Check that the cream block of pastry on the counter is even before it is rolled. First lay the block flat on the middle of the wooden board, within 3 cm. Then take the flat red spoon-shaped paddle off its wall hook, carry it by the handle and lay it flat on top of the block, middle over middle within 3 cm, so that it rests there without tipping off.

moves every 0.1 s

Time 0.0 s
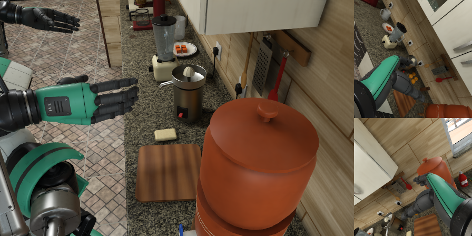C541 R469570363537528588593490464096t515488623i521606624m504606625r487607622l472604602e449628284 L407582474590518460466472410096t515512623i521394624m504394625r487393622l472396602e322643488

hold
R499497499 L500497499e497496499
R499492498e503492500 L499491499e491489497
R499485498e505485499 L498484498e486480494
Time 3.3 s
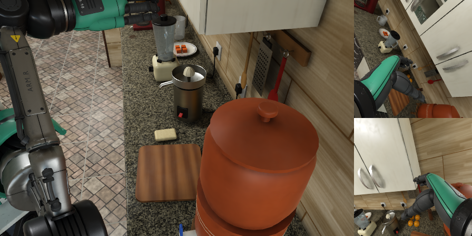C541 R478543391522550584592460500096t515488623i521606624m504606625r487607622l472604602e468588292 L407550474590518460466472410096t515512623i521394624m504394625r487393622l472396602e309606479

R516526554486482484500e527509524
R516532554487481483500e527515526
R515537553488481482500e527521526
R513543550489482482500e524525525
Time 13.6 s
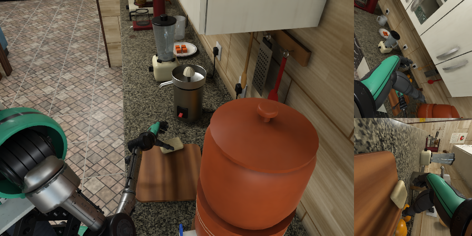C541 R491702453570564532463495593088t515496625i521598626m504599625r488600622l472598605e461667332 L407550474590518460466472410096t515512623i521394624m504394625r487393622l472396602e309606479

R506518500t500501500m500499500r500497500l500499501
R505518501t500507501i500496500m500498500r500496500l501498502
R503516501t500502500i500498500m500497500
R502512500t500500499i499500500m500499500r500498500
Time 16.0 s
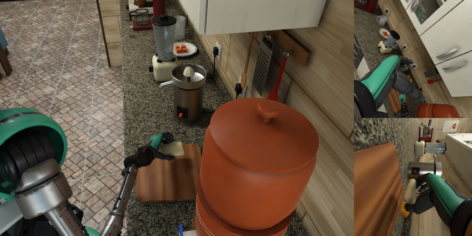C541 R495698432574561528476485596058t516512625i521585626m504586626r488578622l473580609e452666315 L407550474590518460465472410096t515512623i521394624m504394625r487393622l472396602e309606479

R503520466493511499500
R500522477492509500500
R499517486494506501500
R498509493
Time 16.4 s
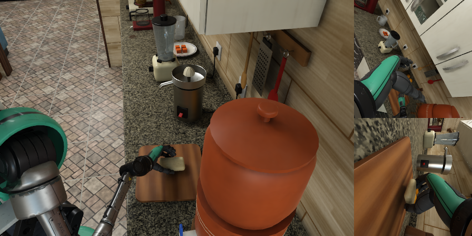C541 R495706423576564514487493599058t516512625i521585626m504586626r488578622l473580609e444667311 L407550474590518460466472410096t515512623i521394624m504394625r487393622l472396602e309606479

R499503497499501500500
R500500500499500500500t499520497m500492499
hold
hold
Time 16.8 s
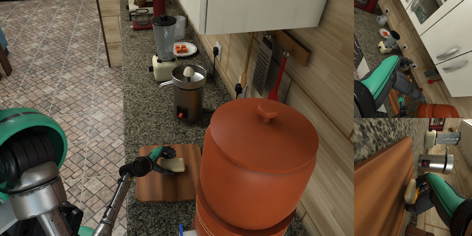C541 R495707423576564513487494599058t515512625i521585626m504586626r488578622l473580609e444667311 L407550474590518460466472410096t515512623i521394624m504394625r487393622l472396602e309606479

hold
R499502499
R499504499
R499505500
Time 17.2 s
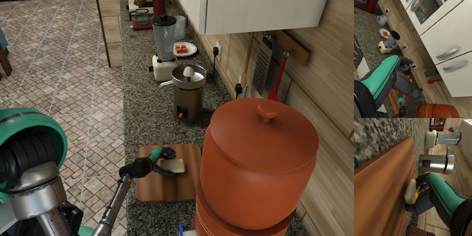C541 R495708423576564513487494599058t515512625i521585626m504586626r488578622l473580609e443667311 L407550474590518460466472410096t515512623i521394624m504394625r487393622l472396602e309606479

R500504500
R500505500
R500505500
R499504500
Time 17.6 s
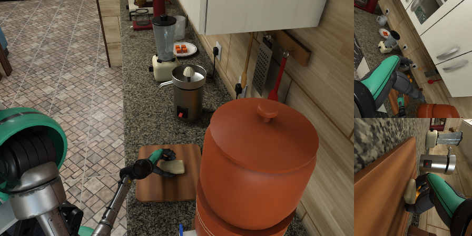C541 R495710423576564514487494599058t515512625i521585626m504586626r488578622l473580609e442668312 L407550474590518460466472410096t515512623i521394624m504394625r487393622l472396602e309606479

R499505499
R499506499500501500500
R500499500
hold
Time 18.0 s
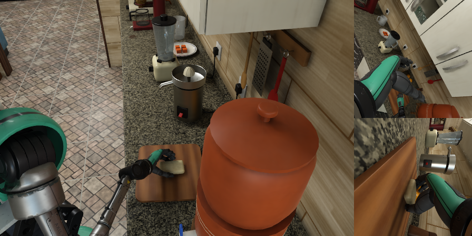C541 R495710423576564513488494599058t514512625i521585626m504586626r488578622l473580609e441669312 L407550474590518460466472410096t515512623i521394624m504394625r487393622l472396602e309606479

R501499500
R501499500500499500500
hold
hold
R500500500t501520497i500489499m501492498
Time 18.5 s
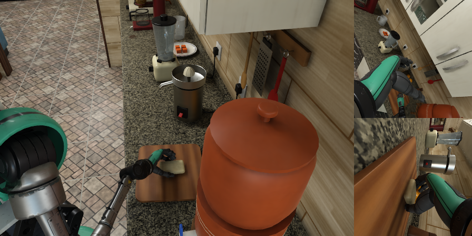C541 R495710423576564514487494599058t514512625i521585626m504586626r488578622l473580609e442668312 L407550474590518460466472410096t515512623i521394624m504394625r487393622l472396602e309606479

Rt501512500i500496501m501496499r500495498l500499500
Rt501498502i501504502m501505501r500481489l502486498
Rt500483500i502515500m501514501r502463467l505466485
Rt500478498i502517499m502517500r502468453l506460463
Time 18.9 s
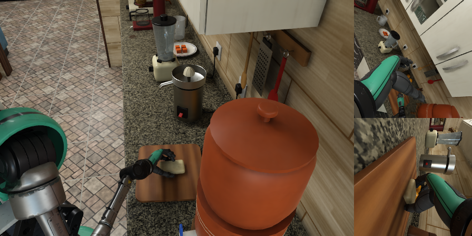C541 R495710423576564514487494599068t515508626i522590627m505591626r488556609l475564606e442668312 L407550474590518460466472410096t515512623i521394624m504394625r487393622l472396602e309606479

Rt500481497m501515499r502484458l504475457
R500500500t500489498i501506499m501508499l501493467
Ri501504499l500500488
Rr500500498l501500498
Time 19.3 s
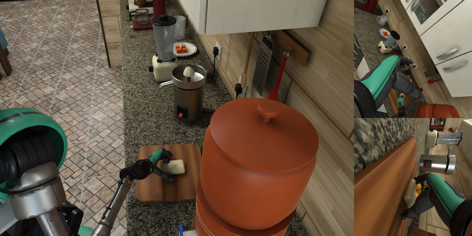C541 R495711423576564514487494599096t515488623i524604625m506606625r490540567l478539562e442668312 L407550474590518460466472410096t515512623i521394624m504394625r487393622l472396602e309606479

Rr500500499l501500498
hold
hold
R500490500
R500478500500501500500t500501500i500499500m500499500
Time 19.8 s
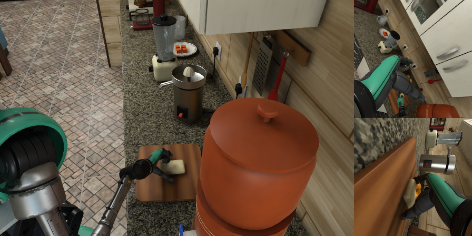C541 R495709423576564514487494599096t515488623i524606624m506606625r490540566l479539560e443668311 L407550474590518460466472410096t515512623i521394624m504394625r487393622l472396602e309606479

R501467502499504499500
R501461506497507497500t500503501i500497501m500497500
R502459510496510495500
R504459513495513493500t500505501i500495501m500498500
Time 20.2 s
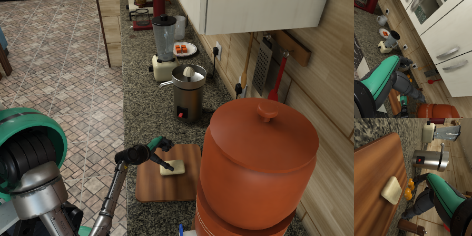C541 R496693425579561504496498600096t515490623i524604625m506604625r490540566l479539560e444670316 L407550474590518460466472410096t515512623i521394624m504394625r487393622l472396602e309606479

R506457514493515493500t500505501i500498500
R507453514493514494500t500510502i499496501m500497500r500500499l500501498
R509451512493511495500t500504500i500496500m500495500r500501500l500500499
R512451509493508496500t500504500i500495500m500495500r500500501
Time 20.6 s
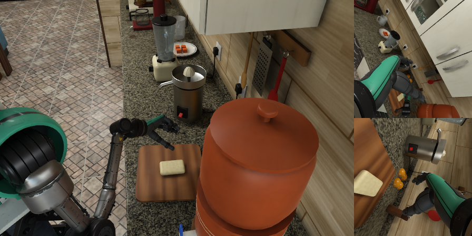C541 R499673430583552482516507598086t515499625i523599626m506601625r490540566l479539559e447675337 L407550474590518460466472410096t515512623i521394624m504394625r487393622l472396602e309606479

R515451505494504498500m500495500r500500501
R516451503494501500500t500503500i500497500m500495500
R519451500495498501500t500504500i500496500m500495500
R522452498496495502500t500504500i500493500m500493500
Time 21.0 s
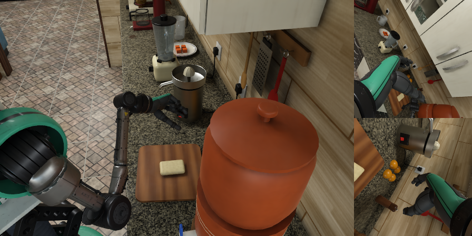C541 R507651431584549476519516597078t515501625i524593626m506594625r490540566l479539559e456671353 L407550474590518460466472410096t515512623i521394624m504394625r487393622l472396602e309606479

R524454496497491502500t500504500i500496500m500495500
R527455494498489502500t500506500i500494500m500493500
R531457492499488501500t500509500
R533460492500488500500t500506500i500494500m500493500
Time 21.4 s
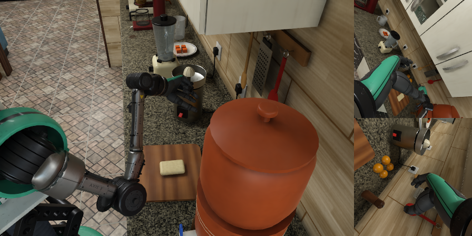C541 R518632429585551487504520598064t515508625i524586626m506587625r490540566l479539559e467662359 L407550474590518460466472410096t515512623i521394624m504394625r487393622l472396602e309606479

R535463492502487498500t500508500i500496500
R538466492503487495500t500503500i500494500m500495500e516485499
R541469493505489492500t500503500m500495500
R542472494506491490500t500503500i500495500m500495500
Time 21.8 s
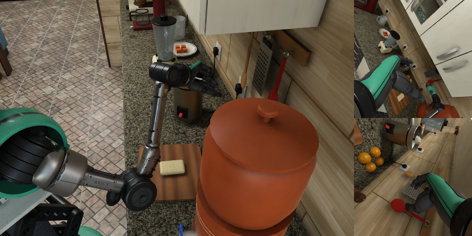C541 R535616426589545504487517598052t515514625i524580626m506580625r490540566l479539559e475655359 L407550474590518460466472410096t515512623i521394624m504394625r487393622l472396602e309606479

R542475495507493487500t500503500i500495500m500495500
R542479496508495485500t500504500
R540484498509497484500t500504499m500497499r500500499
R537488499509499484500t500501500m500499500e497504497
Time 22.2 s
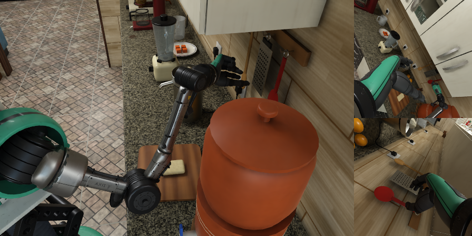C541 R554606425596525516481509598042t515518624i524576626m506575625r490540566l479539559e478653355 L407550474590518460466472410096t515512623i521394624m504394625r487393622l472396602e309606479

R533491501509500485500t500501500
R528493502508501486500
R521495502506501489500
R513497501504500492500
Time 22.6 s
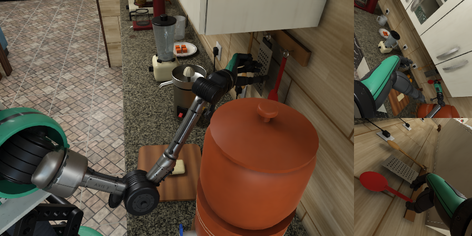C541 R566602426598504517483501599042t515519624i524575626m506575625r490540566l479539559e477654355 L407550474590518460466472410096t515512623i521394624m504394625r487393622l472396602e309606479

R506498500
R502500500
hold
hold
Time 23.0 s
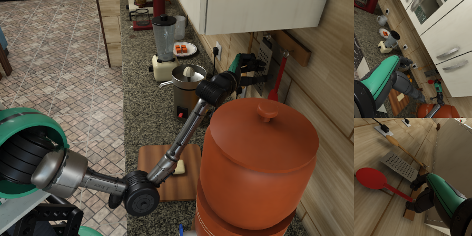C541 R568601426598500517483500598041t515519624i524575626m506575625r490540566l479539559e477654355 L407550474590518460466472410096t515512623i521394624m504394625r487393622l472396602e309606479

R508500503i500499500
R518500506t500505499i500497499m500497499
R523499507501500499500t500502500i500497500m500498500
R523499507t500504500i500498500
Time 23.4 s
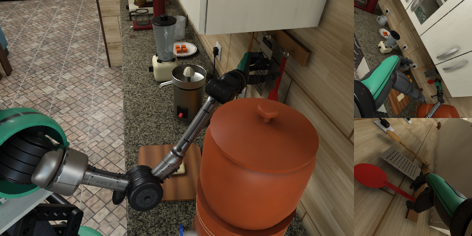C541 R576601428599500517483500599036t515522624i524573625m506573625r490540566l479539559e480650356 L407550474590518460466472410096t515512623i521394624m504394625r487393622l472396602e309606479

R518500505t501510498i499495499m500495499r500500498l500501499
R512500503t500499500i500499500m500499500r500500501l500500501
R506499501t501508498i500495499m500495499r500500499l500500499
Rt499497501i501500501m500500501r500500501l500500501
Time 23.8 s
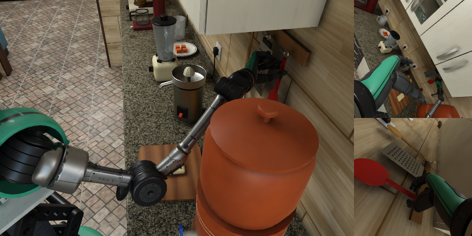C541 R581601429599499517483500599027t516527623i524569625m506569624r490540565l478539559e482646358 L407550474590518460466472410096t515512623i521394624m504394625r487393622l472396602e309606479

Rt500505500i500498500m500498500l501500500
Rt499497502m500499501l500500501
Rt500502501i500495500m500496500
Rt500503500m500496500
Rt500506500i500496500m500495500
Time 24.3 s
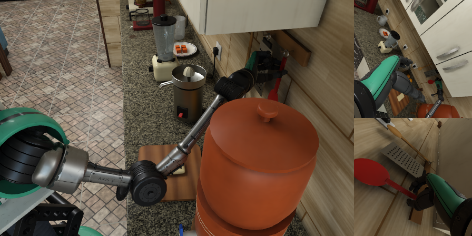C541 R581601429598499517483500598023t515528625i524565625m506566625r490540566l478539560e482646358 L407550474590518460466472410096t515512623i521394624m504394625r487393622l472396602e309606479

Rt500505500i500495500m500495500
Rt500504500i500495500m500495500
Rt500505500m500495500
Rt500501500i500495500m500495500
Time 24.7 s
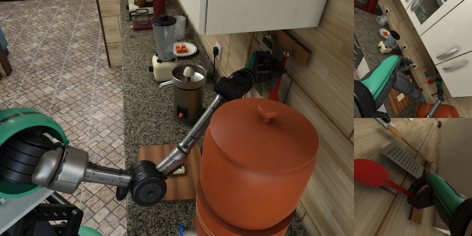C541 R581601429598499517483500598014t515532625i524561626m506561626r490540566l478539560e482646358 L407550474590518460466472410096t515512623i521394624m504394625r487393622l472396602e309606479

Rt501509497i499496499m500497498r500500499l501500499
Rt502519493i498492497m500493496r500500497l501500497
Rt503528488i498490495m499490494
Rt503525490r500500497l501500497
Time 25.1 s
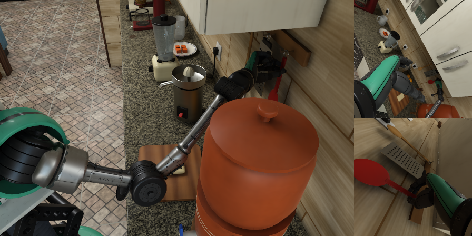C541 R581601429598499517483500598011t515535624i523560625m506560625r490540563l479539557e482646358 L407550474590518460466472410096t515512623i521394624m504394625r487393622l472396602e309606479

Ri498487495m499488494r500500497l501501497
hold
Rr500500497l500500498
Rr500500497l500500498
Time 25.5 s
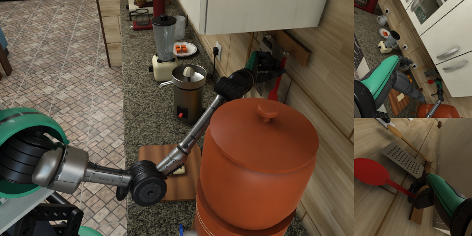C541 R581601429598499517483500598011t515535624i524560625m506560625r490540560l479540554e482646358 L407550474590518460466472410096t515512623i521394624m504394625r487393622l472396602e309606479

R499498500500500501500
R497495499499500503500
R493494499499500506500t502524490m499488495r500501498l500501498e501496507
R491494498498500509500
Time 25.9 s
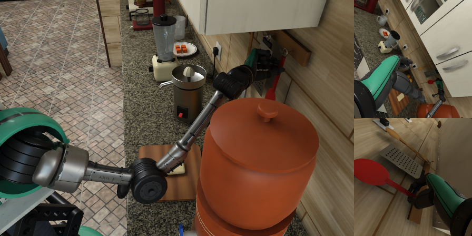C541 R579599429598506517483500598010t515535624i524560625m506560625r491540557l479540552e483645359 L407550474590518460466472410096t515512623i521394624m504394625r487393622l472396602e309606479

R488495498498500511500
R487495497498500511500r499501499l500501499
R489496498498500509500
R492495499499500506500
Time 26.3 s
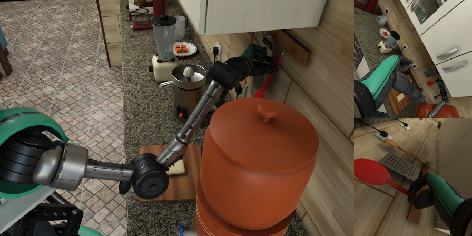C541 R574598428596521517483500599010t515535624i524560625m506560625r490541556l478541551e484643361 L407550474590518460466472410096t515512623i521394624m504394625r487393622l472396602e309606479

R495496499r500502500
R496495499
R497495499
R497495500500500498500
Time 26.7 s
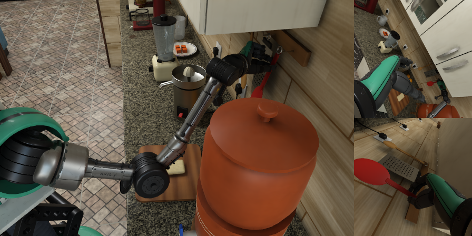C541 R572596428596522517483500598010t515535624i524560625m506560625r490543556l478542551e484642361 L407550474590518460466472410096t515512623i521394624m504394625r487393622l472396602e309606479

R496496499501500496500
R494497498501500495500
R491499498501500495500
R489500498501500496500
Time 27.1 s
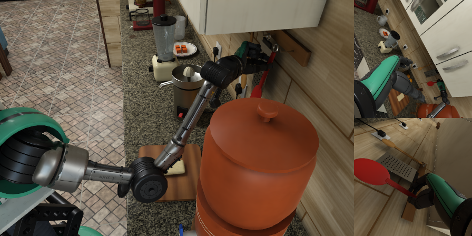C541 R569595427597514517483500598010t515535624i524560625m506560625r490543556l478542551e483645359 L407550474590518460466472410096t515512623i521394624m504394625r487393622l472396602e309606479

R492501498
R497500499
hold
hold
R497507503499499503500
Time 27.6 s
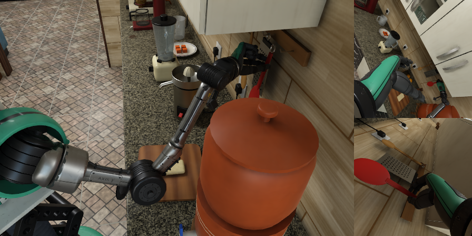C541 R568596427598514517483500598010t515535624i524560625m506560625r490543556l478542551e482646358 L407550474590518460466472410096t515512623i521394624m504394625r487393622l472396602e309606479

R493515505498498506500
R489524508498496510500
R487531509497495513500e494507503
R485537509496495515500e494508504
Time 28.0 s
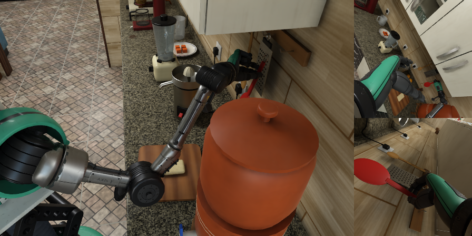C541 R563606430594528522477500597010t515535624i524560625m506560625r490543556l478542551e480649359 L407550474590518460466472410096t515512623i521394624m504394625r487393622l472396602e309606479

R484539509496495516500e494508502
R483540507496496517500e494508501
R483539504496496517500e494507500
R482539503496497517500e493508500
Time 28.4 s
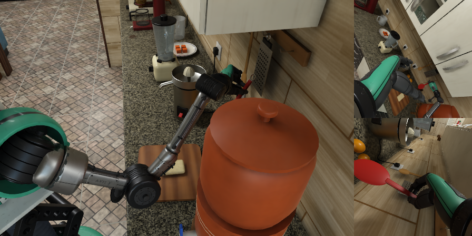C541 R556625433582551525471500596010t515535624i524560625m506560625r490543556l478542551e477653359 L407550474590518460466472410096t515512623i521394624m504394625r487393622l472396602e309606479

R482540501496498518500e493509500
R482540499496498518500t501523490e492509499
R481541498496499518500
R480540497496500517500
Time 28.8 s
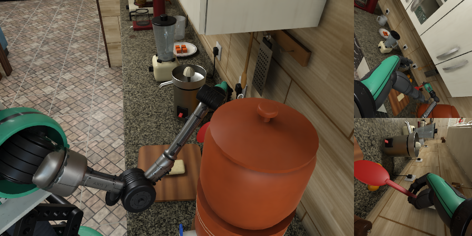C541 R547643433565572523469497595010t515535624i524560625m506560625r490543556l478542551e474657359 L407550474590518460466472410096t515512623i521394624m504394625r487393622l472396602e309606479

R480540496495500517500
R480539495495500518500
R479540494496501518500
R479541494496502517500
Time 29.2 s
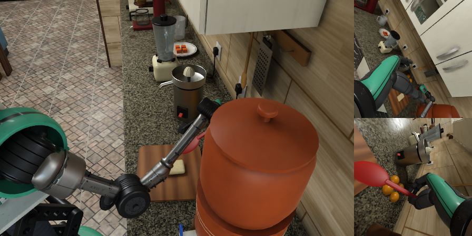C541 R537662431544588518471495595010t514535624i524560625m506560625r490543556l478542551e469661357 L407550474590518460466472410096t515512623i521394624m504394625r487393622l472396602e309606479

R479540494495502517500e487511500
R478539494495503517500
R477539495495503517500
R478539495495503517500
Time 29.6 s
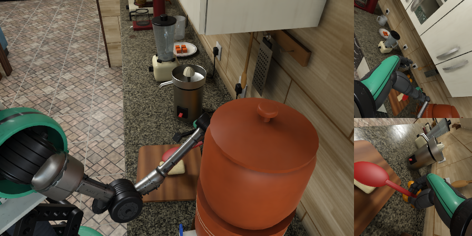C541 R527680428521597510476495597010t514535624i524560625m506560625r490543556l478542551e464666356 L407550474590518460466472410096t515512623i521394624m504394625r487393622l472396602e309606479

R478539496496503517500
R480536497496503515500
R482530498496502513500
R486523498497502510500
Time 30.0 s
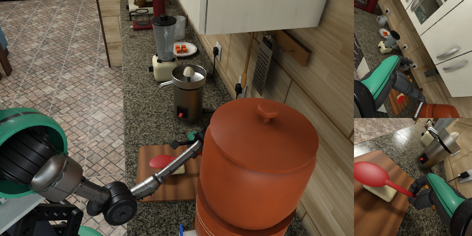C541 R517696427499600504481496598010t514535624i524560625m506560625r490543556l478542551e460669356 L407550474590518460466472410096t515512623i521394624m504394625r487393622l472396602e309606479

R490517499498502507500
R495508500
R498502500499500501500
hold
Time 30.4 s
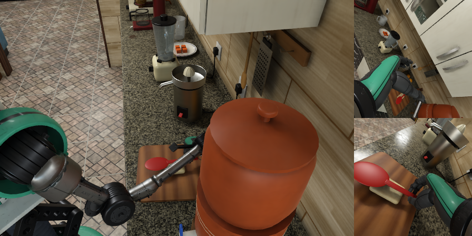C541 R514701426493600502483497598010t514535624i524560625m506560625r490543556l478542551e458669356 L407550474590518460466472410096t515512623i521394624m504394625r487393622l472396602e309606479

hold
Rt503523491i498487495
hold
R501501499501500500500
R502506499502501500500
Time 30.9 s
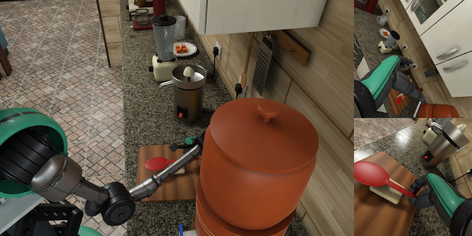C541 R514701426493600502483497598010t515535624i524560625m506560625r490543556l478542551e458669356 L407550474590518460466472410096t515512623i521394624m504394625r487393622l472396602e309606479

R502509499502502501500
R502510499
R501508499
R501507500
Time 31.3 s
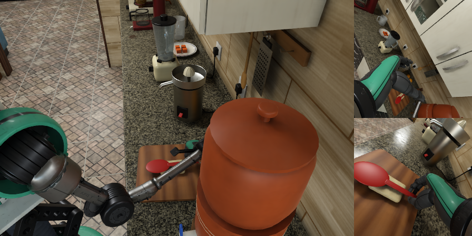C541 R515705426492600504484495599010t515535624i524560625m506560625r490543556l478542551e458670356 L407550474590518460466472410096t515512623i521394624m504394625r487393622l472396602e309606479

R500504500t501512496i499493498m500494497
R500501500t500499500i500499500m500499500
Ri500501500m500501500
Rt500499500i500502500m500502500
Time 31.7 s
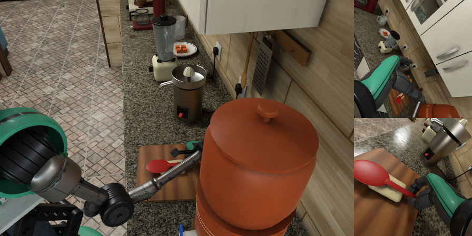C541 R515706426492600504484495599014t515532624i524561625m506561625r490543556l478542551e458670356 L407550474590518460466472410096t515512623i521394624m504394625r487393622l472396602e309606479

Rt500499500i500502500m500502500
Rt500498500i500503500m500503500
Rt500496500i500504500m500504500
R500500500i500503500m500503500r500499501l500499501
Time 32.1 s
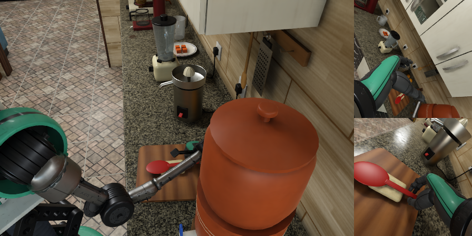C541 R515706426492600504484495599019t515530624i524564625m506564625r490543556l478542551e458670356 L407550474590518460466472410096t515512623i521394624m504394625r487393622l472396602e309606479

Rr500500503
Rr500498506l500499504
Rt500499500r500499503
Rr500497504l501499506
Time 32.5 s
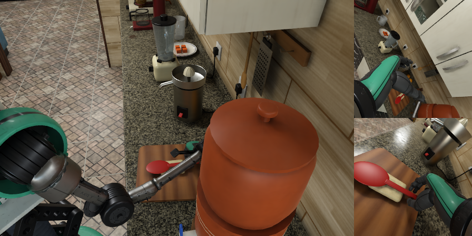C541 R515706426492600504484495599023t515528624i524566625m506566625r490541561l478540554e458670356 L407550474590518460466472410096t515512623i521394624m504394625r487393622l472396602e309606479

Rm501500500r500498504
Rl501499504
Rl500500502
R500495500t500496500i500504500m500504500r500501501
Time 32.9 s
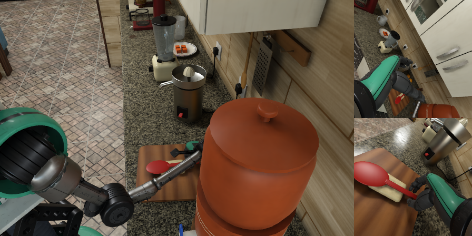C541 R515706426492600504484495599023t514528624i524566625m507566625r490539565l479539559e458670356 L407550474590518460466472410096t515512623i521394624m504394625r487393622l472396602e309606479

R500485500r500501501e499500503
R499474499502500498500t501495500i500506500m500505500
R497466497503500496500t501492500i500508500m500508500
R494465494506500493500t500495500i500505500m500505500
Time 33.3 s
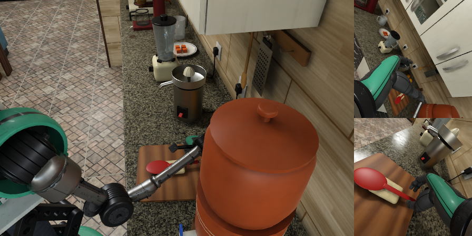C541 R515696426495600506484493599035t515522624i524572625m507572625r490540566l478539559e457670356 L407550474590518460466472410096t515512623i521394624m504394625r487393622l472396602e309606479

R490469491509500490500t500492500i500508500m500508500
R488472489511500488500t500497500i500503500m500503500
R488474489511500487500t500492500i500507500m500507500
R490475490511501487500t500497500i500503500m500503500
